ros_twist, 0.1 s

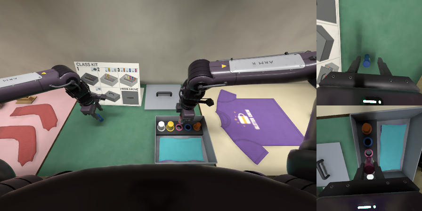R 393 -126 168, 0 0 -100, -100 -2 0, 27. L 456 361 106, 0 -1 -100, -100 -2 0, 51. Base. Head 0 55. Camera 128 2 660, 57 0 -82, 0 -100 0

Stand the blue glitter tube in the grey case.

right_twist: {linear: {x: 0.000, y: 0.000, z: 0.000}, angular: {x: 0.00, y: 0.00, z: 0.00}}
right_gripper: {position: 0.000}
left_twist: {linear: {x: 0.014, y: 0.101, z: -0.004}, angular: {x: 0.00, y: 0.00, z: 0.00}}
left_gripper: {position: 0.051}
cmd_vel: {linear: {x: 0.000, y: 0.000}, angular: {z: 0.00}}
head: {pan: 0.00, tilt: 0.00}
